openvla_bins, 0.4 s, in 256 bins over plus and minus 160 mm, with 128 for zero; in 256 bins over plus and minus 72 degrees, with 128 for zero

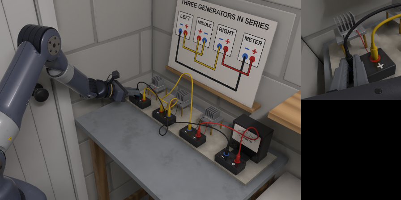R -63 -36 1305, 80 4 60, 51 49 -71, 11. Camera 760, 0 -83 -56

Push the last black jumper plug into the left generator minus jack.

128 132 131 128 128 128 0
